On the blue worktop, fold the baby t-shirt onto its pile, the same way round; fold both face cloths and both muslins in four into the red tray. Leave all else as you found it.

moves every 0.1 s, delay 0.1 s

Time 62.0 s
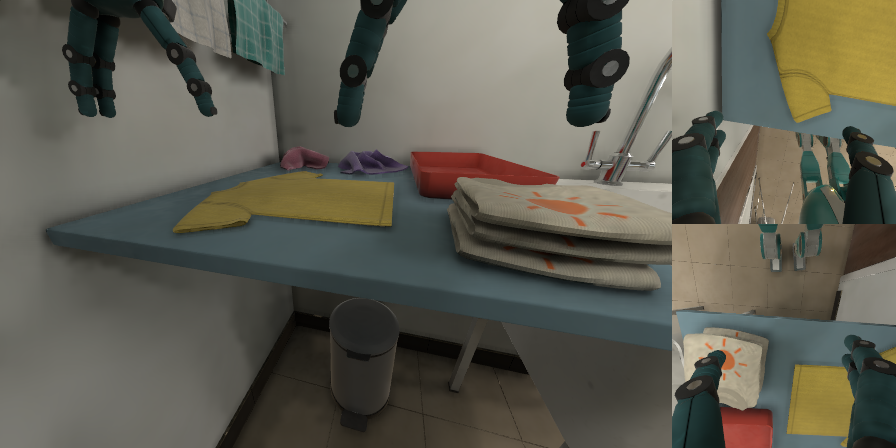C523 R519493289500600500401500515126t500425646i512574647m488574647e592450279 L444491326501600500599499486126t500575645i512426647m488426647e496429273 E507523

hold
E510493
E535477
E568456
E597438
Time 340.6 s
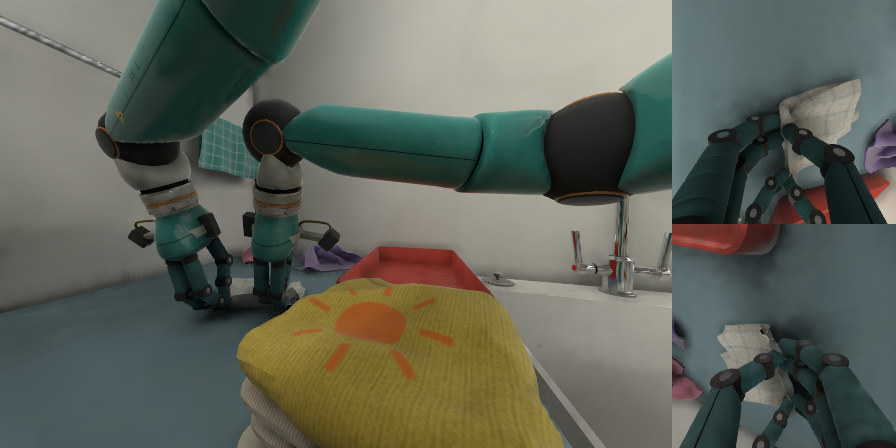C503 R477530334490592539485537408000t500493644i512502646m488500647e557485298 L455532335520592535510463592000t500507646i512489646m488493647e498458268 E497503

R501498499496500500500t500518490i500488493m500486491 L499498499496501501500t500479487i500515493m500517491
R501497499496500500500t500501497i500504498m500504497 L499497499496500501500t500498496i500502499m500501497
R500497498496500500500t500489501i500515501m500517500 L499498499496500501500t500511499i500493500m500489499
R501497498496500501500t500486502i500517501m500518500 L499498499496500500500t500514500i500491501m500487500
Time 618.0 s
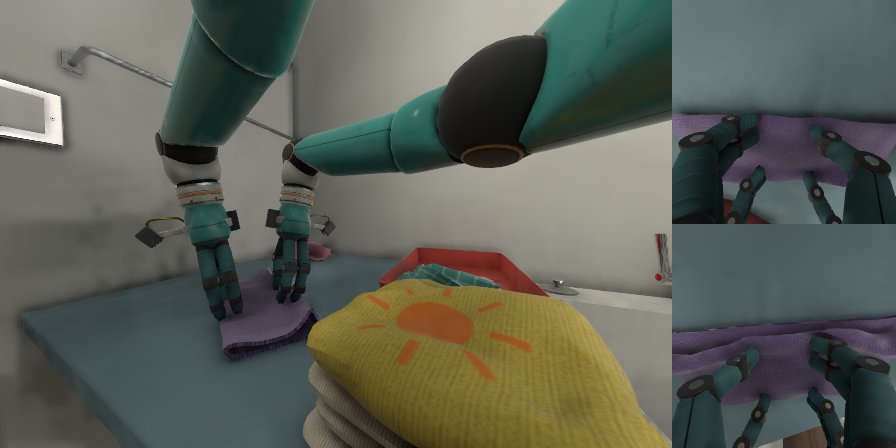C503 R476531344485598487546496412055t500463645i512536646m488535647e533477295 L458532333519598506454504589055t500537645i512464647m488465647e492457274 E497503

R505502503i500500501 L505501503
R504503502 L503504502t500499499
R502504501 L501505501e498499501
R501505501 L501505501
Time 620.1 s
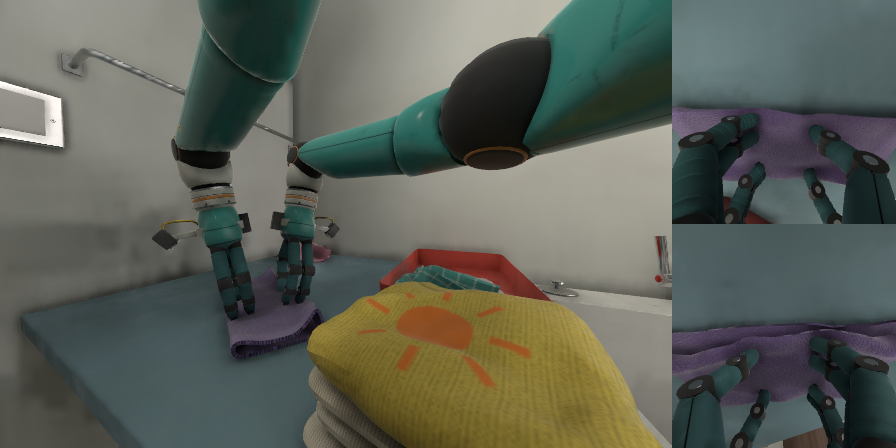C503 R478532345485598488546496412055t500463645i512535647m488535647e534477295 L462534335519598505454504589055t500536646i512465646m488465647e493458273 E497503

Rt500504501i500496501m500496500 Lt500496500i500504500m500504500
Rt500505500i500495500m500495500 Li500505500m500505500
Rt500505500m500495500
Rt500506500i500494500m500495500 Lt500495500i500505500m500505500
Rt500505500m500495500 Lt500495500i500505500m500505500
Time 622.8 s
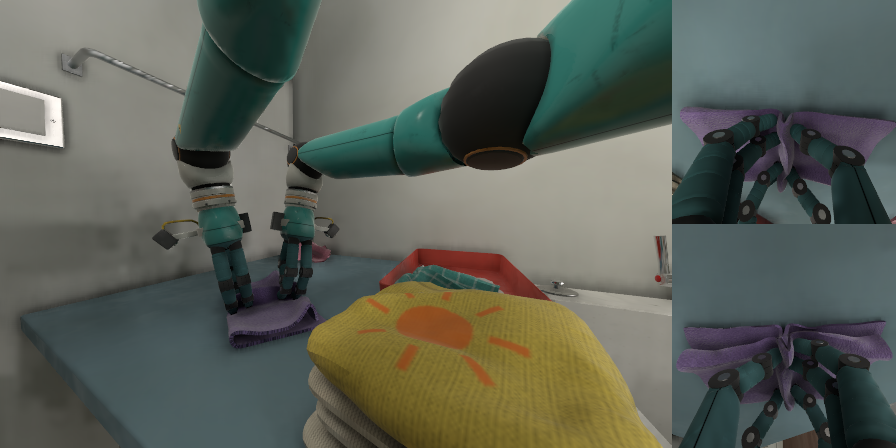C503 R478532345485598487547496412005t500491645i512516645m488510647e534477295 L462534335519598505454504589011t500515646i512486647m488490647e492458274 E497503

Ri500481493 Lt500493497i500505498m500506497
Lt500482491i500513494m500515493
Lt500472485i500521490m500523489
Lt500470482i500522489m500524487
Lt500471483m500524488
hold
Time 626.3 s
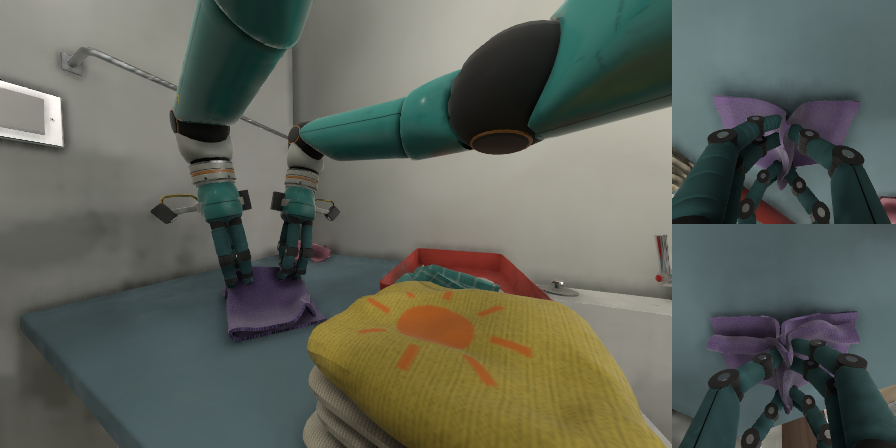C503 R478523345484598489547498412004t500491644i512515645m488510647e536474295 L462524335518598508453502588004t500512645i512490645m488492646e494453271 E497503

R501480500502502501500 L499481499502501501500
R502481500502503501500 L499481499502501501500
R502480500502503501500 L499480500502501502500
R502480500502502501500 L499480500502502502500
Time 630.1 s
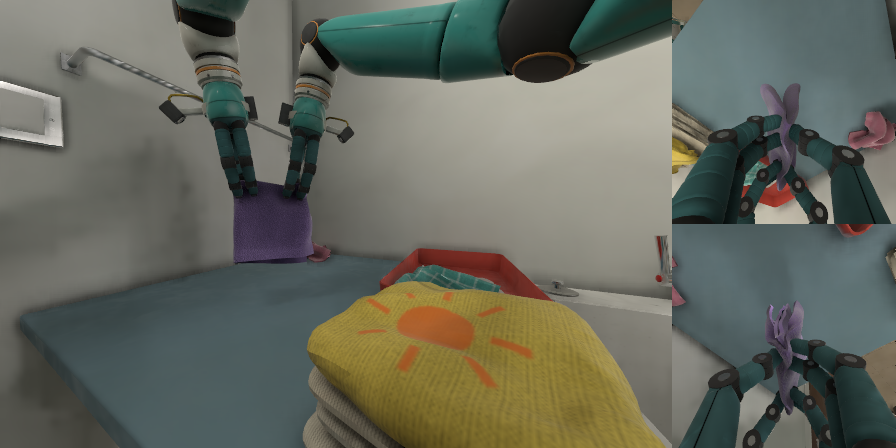C503 R481488346477597508529514405003t500491644i512514645m488510647e548457296 L464489339514597519468486594004t500512645i512490645m488493646e494440265 E497503

R500493498503505501500e509495500 L496493501503505501500
R498489496505508502500 L494489501505507502500
R497486495507510502500 L493486501507508502500
R498490495506509501500 L493489502506507501500
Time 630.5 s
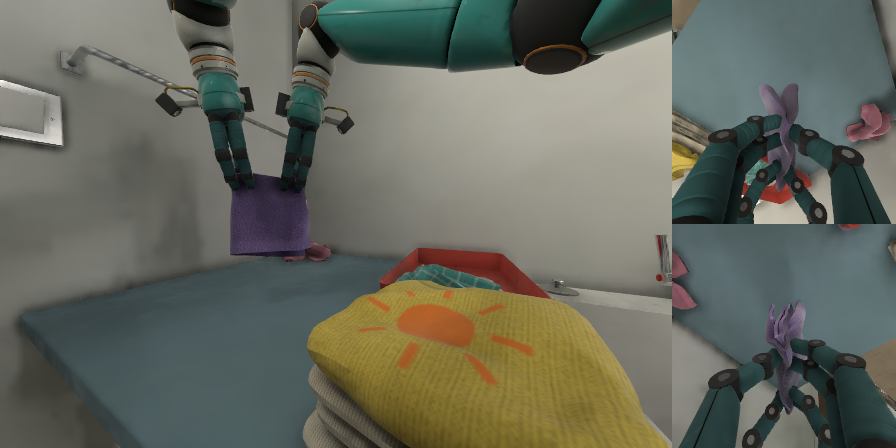C503 R480484345477596516519521404003t500491644i512513645m488510647e552454296 L462485340514596524477479595004t500512645i512490645m488493646e494436264 E497503

R498491497504507501500 L494491502504506501500
L496495501502503501500
hold
hold
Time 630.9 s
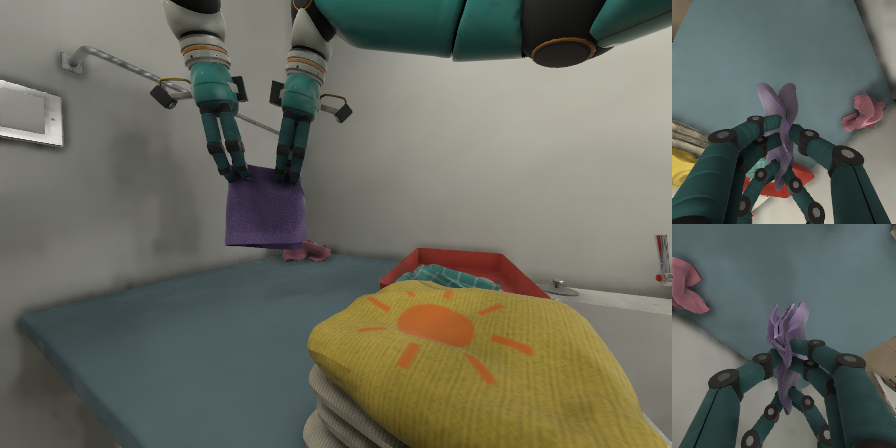C503 R479482344477595521513524404003t500491644i512513645m488510647e553453296 L461482341515595527482476595003t500512645i512490645m488493646e493435263 E497503

hold
hold
hold
hold
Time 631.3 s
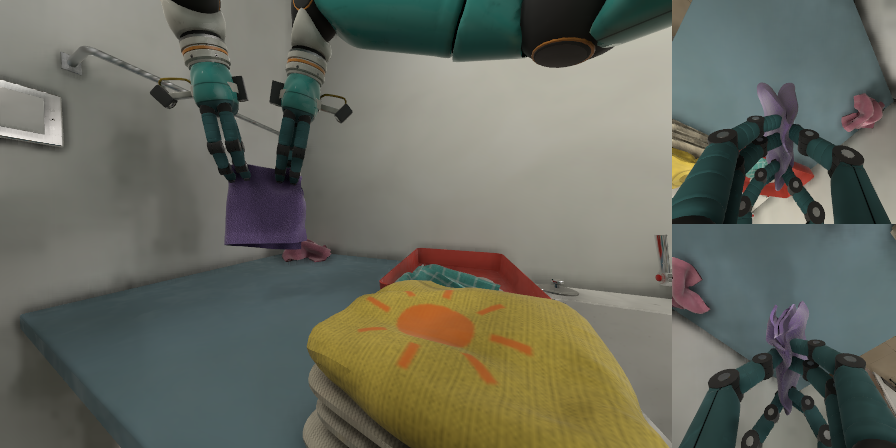C503 R479482344477595521513524404003t500491644i512513645m488510647e553453296 L461482341515595527482476595003t500512645i512490645m488493646e493435263 E497503

B500500496
B501500485
B501501471
B501502456
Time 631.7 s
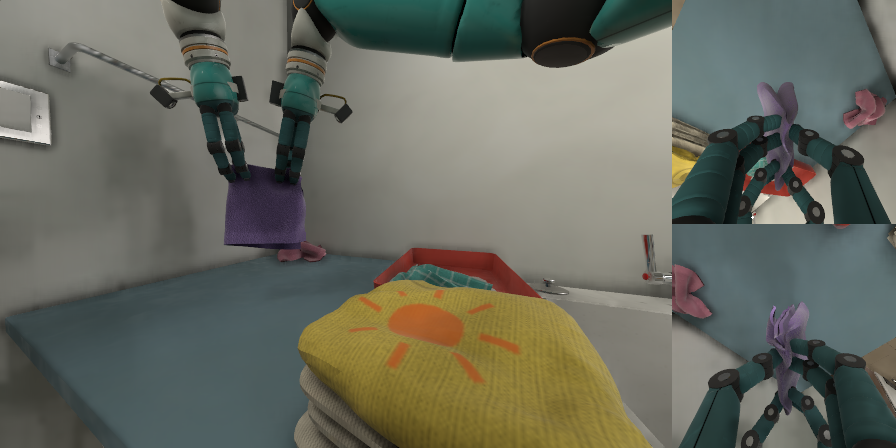C503 R479482344477595521513524404003t500491644i512513645m488510647e552453297 L461482341515595527482476595003t500512645i512490645m488493646e493435263 E497503

B501502444
B502502435
B502502430
B502503429
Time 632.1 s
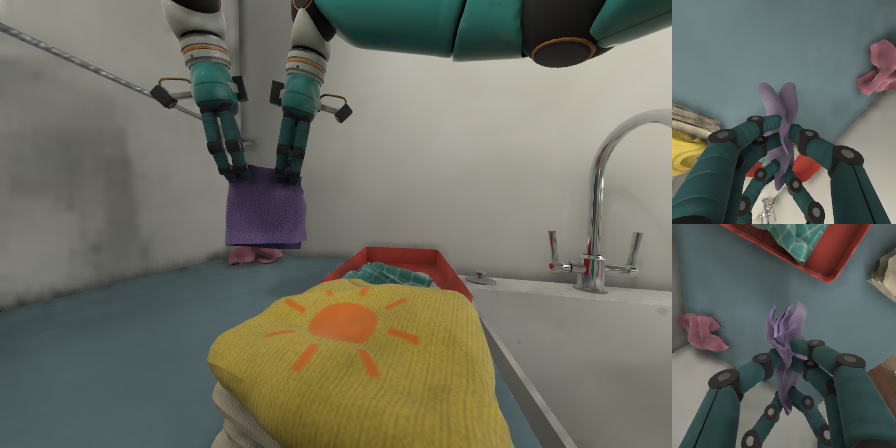C503 R479481344477595521513525404003t500491644i512513645m488510647e553453296 L461482341515595527482476595003t500512645i512490645m488493646e493435263 E497503

Rt500527483 B502503432
B502502437
B502502446
B501502459
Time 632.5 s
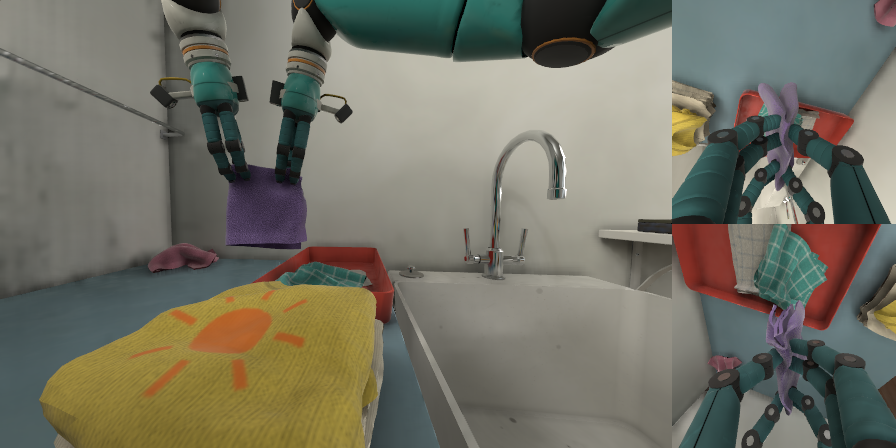C503 R479481344477595521513525404003t500492644i512513644m488510647e553453296 L461482341515595527482476595003t500512645i512490645m488493646e493435263 E497503

B501501474
B500500488
hold
hold
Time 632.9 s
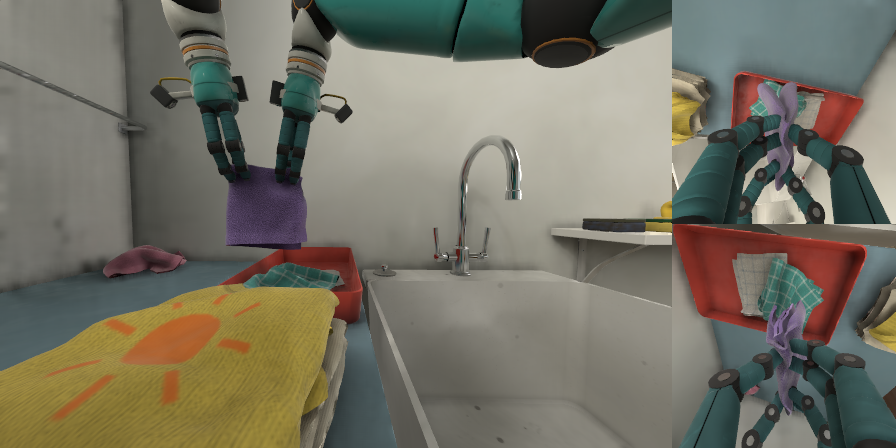C503 R479482344477595521513524404002t500492644i512513644m488510647e553453296 L461482341515595527482476595003t500512645i512490645m488493646e493435263 E497503

hold
hold
hold
R500500500500500500500 L500500500
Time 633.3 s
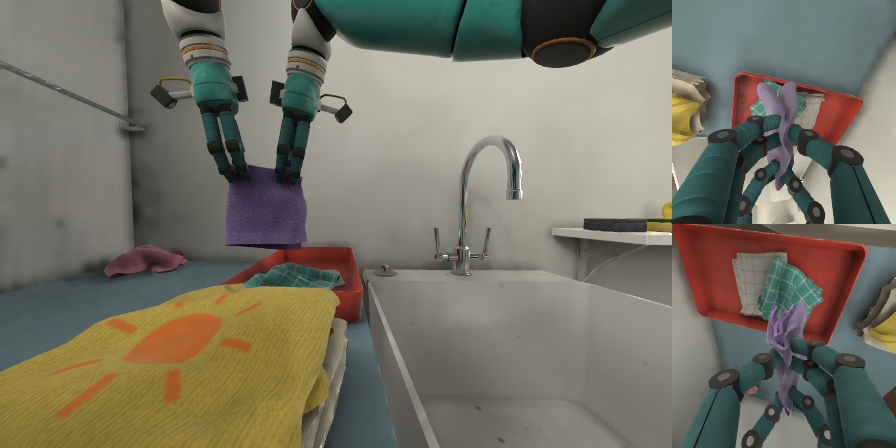C503 R479482344477595521513524404002t500492644i512513644m488510647e553453296 L461482341515595527482476595003t500512645i512490645m488493646e493435263 E497503

hold
hold
hold
hold
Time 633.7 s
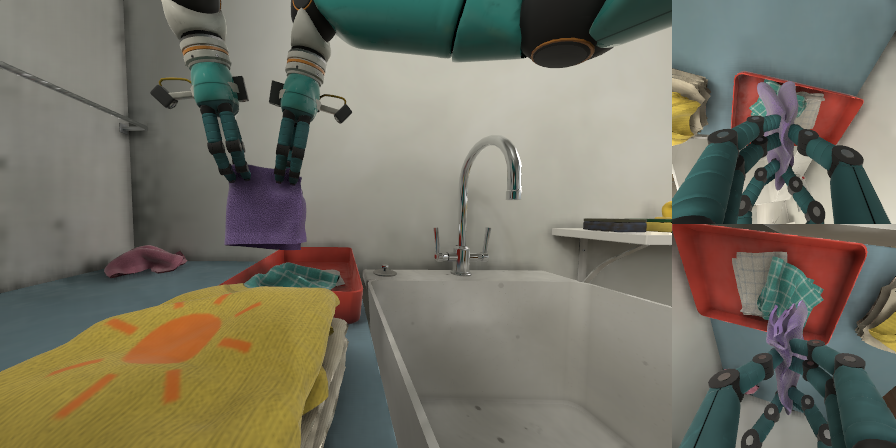C503 R479482344477595521514524404002t500492644i512513644m488510647e553453296 L461482341515595527482476595003t500512645i512490645m488493646e493435263 E497503

hold
hold
hold
hold
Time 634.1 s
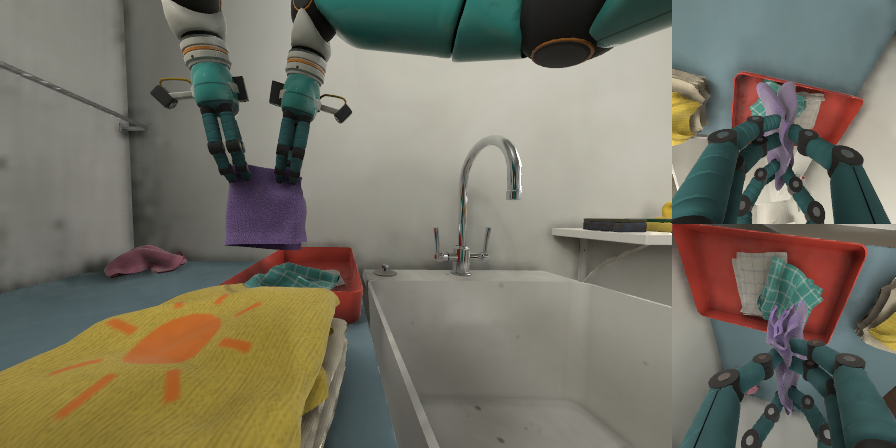C503 R479482344477595521514524404002t500492644i512513644m488510647e553453296 L461483341515595527482476595003t500512645i512490645m488493646e493435263 E497503

hold
R504500505502501500500 L503500506502501500500
R508500512504502500500 L506500514504502500500
R512501519506504501500 L510500522506502501500
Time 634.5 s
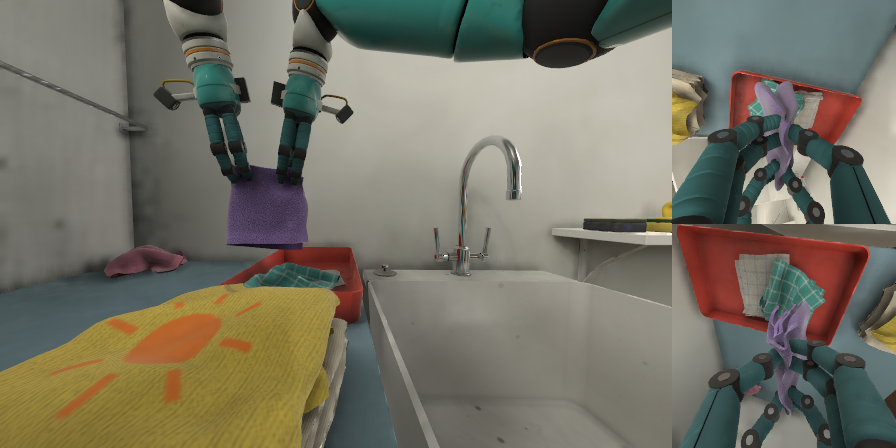C503 R480481346477595523513526404002t500492644i512513644m488510647e553453296 L462483343515595529483474595003t500512645i512490645m488493646e493435264 E497503

R515501525508505501500 L512501528508502501500
R516501527509505501500 L514501530509503501500
R515501528509505501500 L512501531509504501500e496505506
R514502528509506501500 L511501532509503501500e494504507
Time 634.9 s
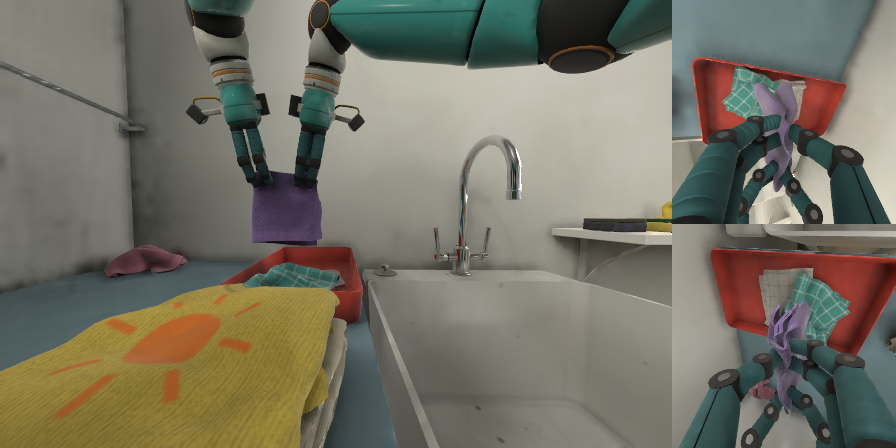C503 R486482358478590537506539408002t500491644i512512644m488509647e558455297 L468483356515591539488462592003t500512645i512490645m488493646e492439267 E497503

R513502529509506501500 L510502532510503501500
R512502529509505501500 L509503532510503501500
R511501529509505501500e503500499 L508501532510503500500
R510504530509505501500 L507504533510502500500
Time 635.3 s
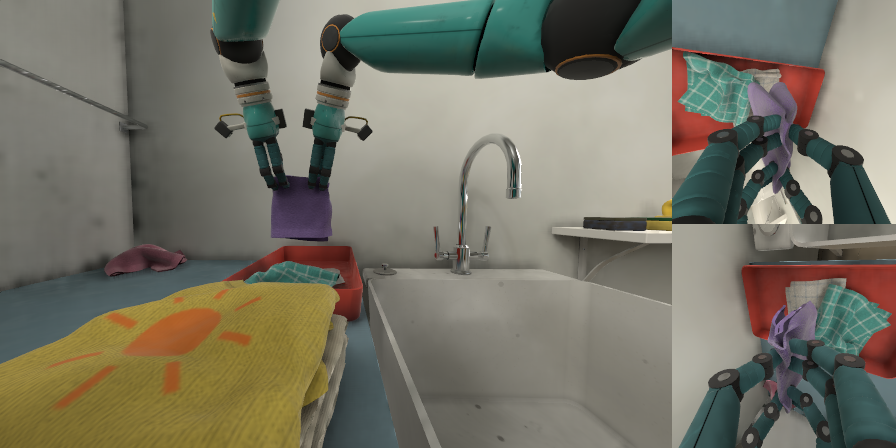C503 R492482370480585549498550413002t500491645i512512644m488509646e559456297 L473484370517585550492450586003t500512645i512490645m488493646e489442271 E497503

R509504530510504501500 L506504533510502500500
R508507531509504500500 L506507533509502500500
R508506531509504500500 L505506533510502500500
R506508531510504500500 L503507533510502500500
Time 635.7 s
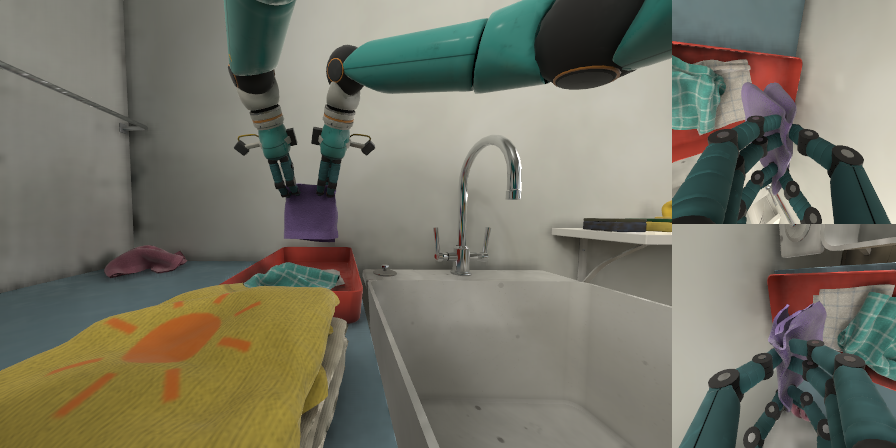C503 R495484382482578559494559420002t500491645i512512644m488509646e558458297 L476486382519578559494441580003t500512645i512491645m488493646e486446275 E497503

R504510531510504501500 L502509532510501500500
R503512531510503501500 L500511531510500500500
R502514529510501500500 L499514530510500500500e484515512
R501513524508501500500 L499513525508499500500e485512510
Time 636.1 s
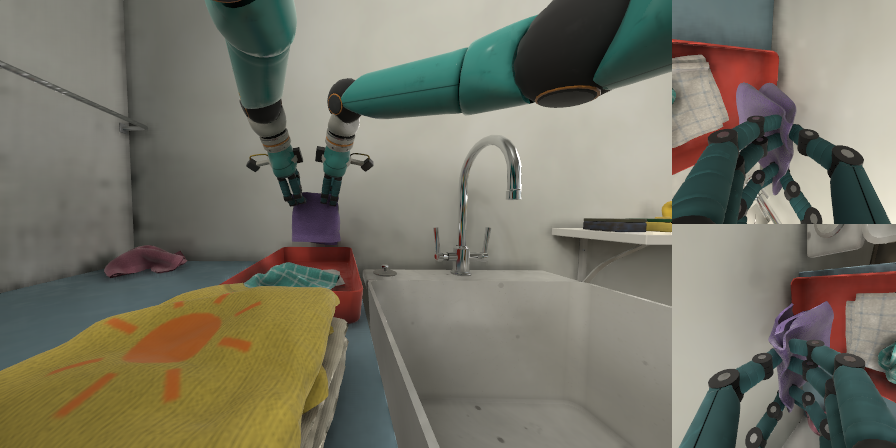C503 R496489395485569570490570429002t500491645i512512644m488509646e554462298 L478490396520570569496431572003t500512645i512491645m488494645e480452281 E497503

R500510518506501500500 L498510518506499499500e489510506
R501506509 L498506509504500499500
L499501503502500500500
hold
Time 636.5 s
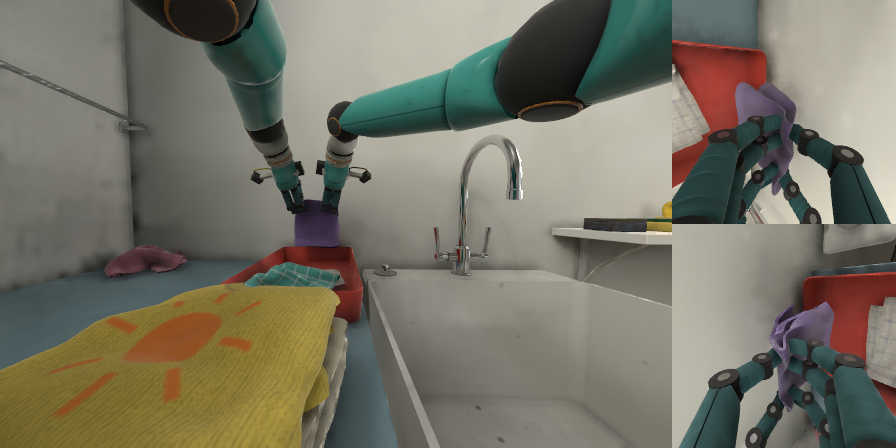C503 R496493401485565575490574434002t500491645i512512644m488509646e549465298 L478494402520565574495426567003t500512645i512491645m488494645e475457285 E497503

hold
hold
hold
hold
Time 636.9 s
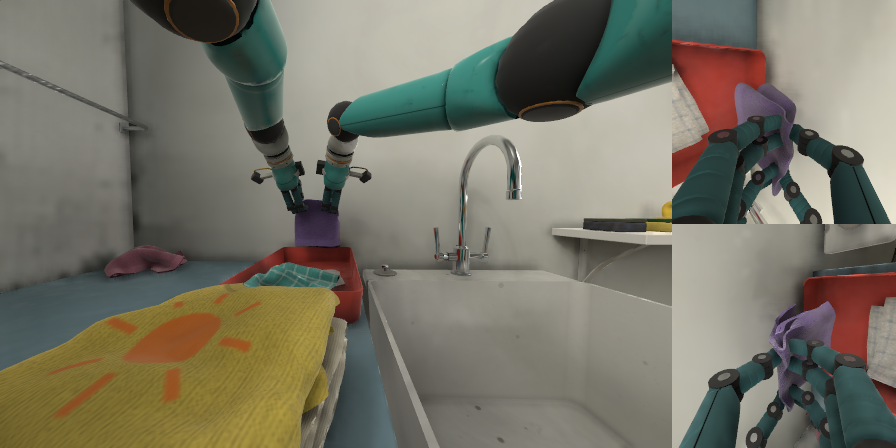C503 R496492401485565575490574434002t500491645i512512644m488509646e549465298 L478494402520565574495426567003t500512645i512491645m488494645e475457285 E497503

hold
hold
hold
hold
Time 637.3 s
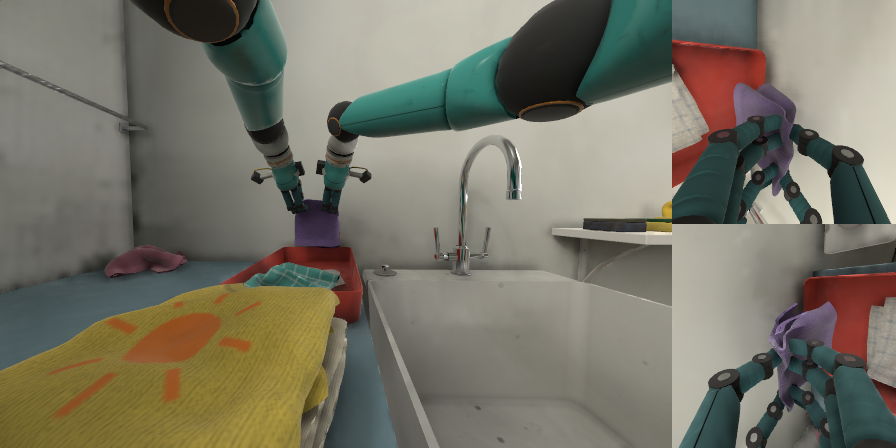C503 R496492401485565575490574434002t500491645i512512644m488509646e549465298 L478494402520565574495426567003t500512645i512491645m488494645e475457285 E497503

hold
hold
hold
hold
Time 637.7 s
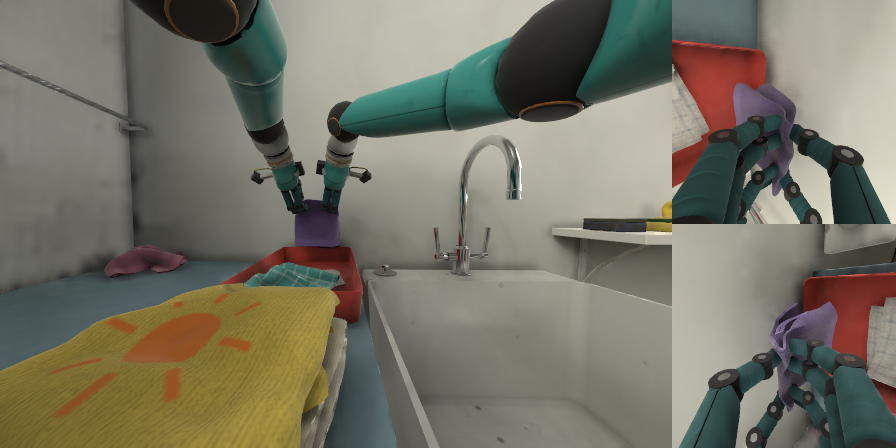C503 R496492401485565575490574434002t500491645i512512644m488509646e549465298 L478494402520565574495426567003t500512645i512491645m488494645e475457285 E497503

hold
hold
hold
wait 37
R501504500 L498503500
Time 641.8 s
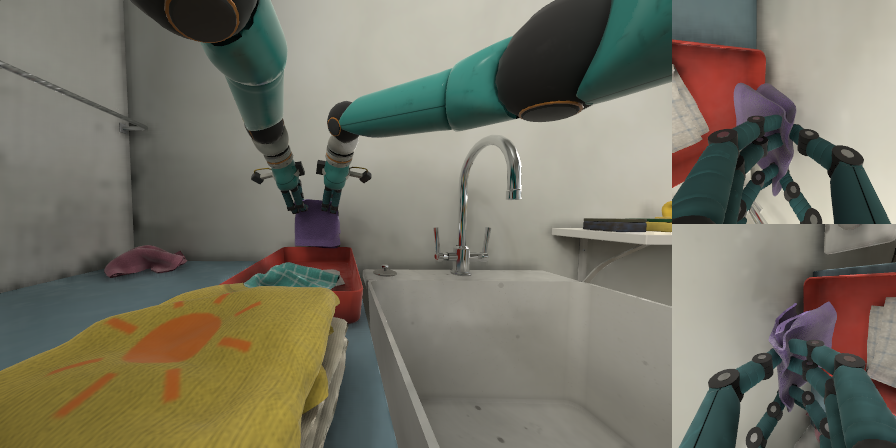C503 R496492401485565575490574434002t500491645i512512644m488508646e549465298 L478494402520565574495426567003t500512645i512491645m488494645e475457285 E497503

R500508499 L498507499
R501513498 L498513498
R501516498 L499516498
R501518499 L499518499
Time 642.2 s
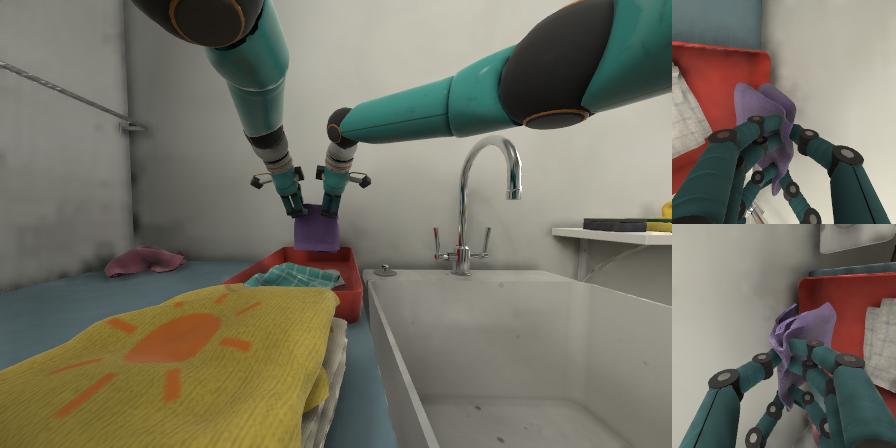C503 R496496401485565575490574434002t500491645i512512644m488508646e550467298 L478498401520565574495426567003t500512645i512491645m488494645e476458284 E497503

R501518500 L498517500
R501519500 L499518500
R501518499 L499518499
R501515495499500500500 L499514496
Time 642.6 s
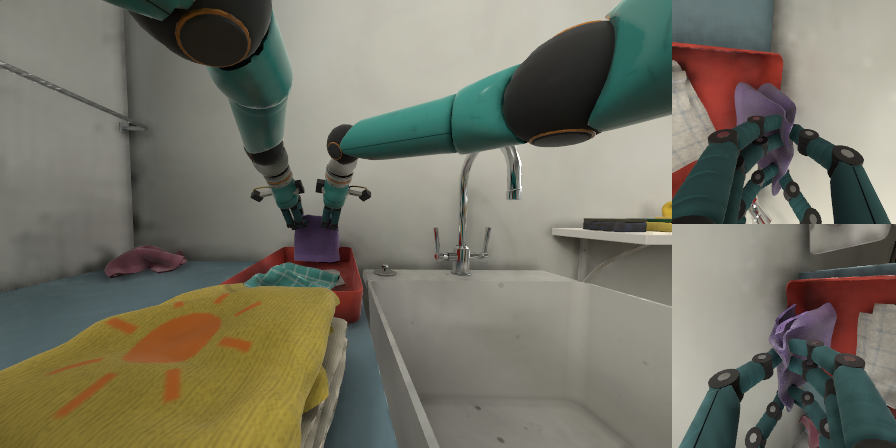C503 R496505400486565575490575434002t500491645i512512644m488508646e552472298 L478507401520565574495426567003t500512645i512491645m488494645e477462284 E497503

R501511491 L498511491499500500500
R501509486498500500500 L499508486497500500500
R501509483497500500500e516500500 L499507483497500500500
R501508483496500501500 L499506483497500500500
